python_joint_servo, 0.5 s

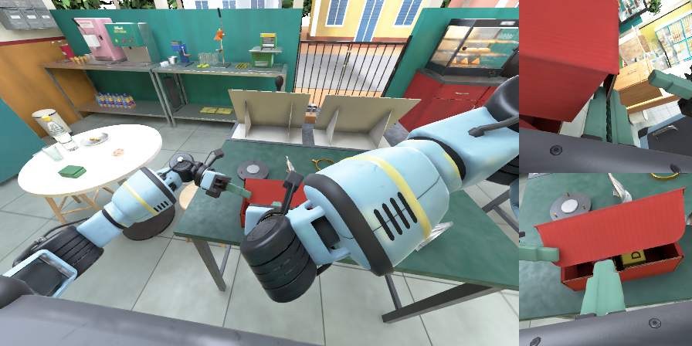R joints 127 6 -108 130 -130 96 126, 413 3 1048, 79 1 -61, 2 -100 0, 0. L joints 63 37 -45 86 -52 72 -30, 484 90 1001, -20 -96 -21, -70 -1 71, 2. Torso joints 464. Base. Head 8 42. Camera 159 11 1388, 73 10 -67, 13 -99 0
right.servo_j([2.220, 0.106, -1.889, 2.263, -2.270, 1.678, 2.204])
right.gripper.move(0.000)
left.servo_j([1.107, 0.639, -0.790, 1.505, -0.911, 1.252, -0.519])
left.gripper.move(0.002)
torso.move(0.464)
base.move(0.000, 0.000, 0.000)
head.move(0.132, 0.740)

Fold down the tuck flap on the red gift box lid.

left.servo_j([1.123, 0.644, -0.836, 1.475, -0.689, 1.287, -0.032])
left.gripper.move(0.016)
